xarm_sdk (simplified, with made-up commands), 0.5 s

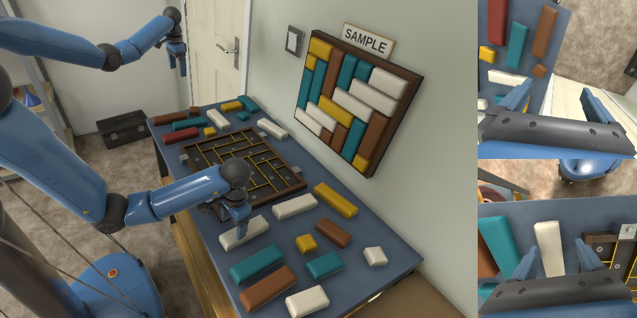R 476 -383 52, 0 0 -100, 0 100 0, 69. L 681 369 209, 0 0 -100, 0 100 0, 94. Base. Camera 190 -763 741, 46 59 -66, 81 -58 4
right.set_servo_cartesian([475.6, -382.7, 52.3, 179.8, 0.2, -180.0])
right.set_gripper_position(624)
left.set_servo_cartesian([680.9, 369.5, 209.2, -180.0, 0.0, -180.0])
left.set_gripper_position(850)
base.move(0.0, 0.0, 0.0)

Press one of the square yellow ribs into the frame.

right.set_servo_cartesian([476.0, -382.9, 52.0, 179.8, 0.2, -180.0])
left.set_servo_cartesian([681.3, 369.2, 209.0, -180.0, 0.0, -180.0])
base.move(72.9, -26.1, -3.2)
